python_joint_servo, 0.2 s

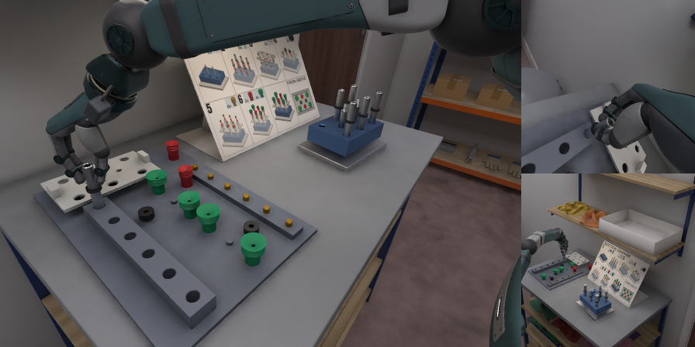R joints -32 48 57 38 0, 683 406 98, 0 0 -100, 85 53 0, 12, tips 15 31 124, 23 59 125, 7 58 126. Torso joints 480. Base. Camera 224 507 365, 57 -62 -54, -71 -70 5
arm.servo_j([-0.557, 0.837, 0.999, 0.658, 0.004])
arm.gripper.move(0.012)
arm.move_thumb(0.015, 0.031, 0.124)
arm.move_index(0.023, 0.059, 0.125)
arm.move_middle(0.007, 0.058, 0.126)
torso.move(0.480)
base.move(0.000, 0.000, 0.000)

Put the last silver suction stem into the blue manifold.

arm.servo_j([-0.557, 0.839, 0.996, 0.659, 0.004])
arm.gripper.move(0.004)
arm.move_thumb(0.015, 0.035, 0.124)
arm.move_index(0.023, 0.054, 0.125)
arm.move_middle(0.007, 0.052, 0.126)
